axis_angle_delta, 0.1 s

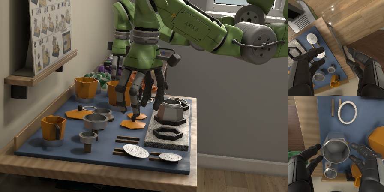R 587 -286 917, 0 0 -100, -6 100 0, 76, tips 18 -46 146, 18 46 147, -18 46 147, -18 -46 147. L 438 401 1018, 0 0 -100, 50 87 0, 60, tips 19 38 147, 18 -38 147, -18 -38 147, -18 38 147. Base. Camera 343 1445 1329, 8 -96 -26, -99 -10 8

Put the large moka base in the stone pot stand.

right position: 0.0 0.0 0.0; gripper: 6.9; thumb: 0.0 0.4 0.0; index: 0.0 -0.4 0.0; middle: 0.0 -0.4 0.0; ring: 0.0 0.4 0.0
left position: 0.0 0.0 0.0; gripper: 6.0; thumb: 0.0 0.0 0.0; index: 0.0 0.0 0.0; ring: 0.0 0.0 0.0
base: 0.0 0.0 0.0
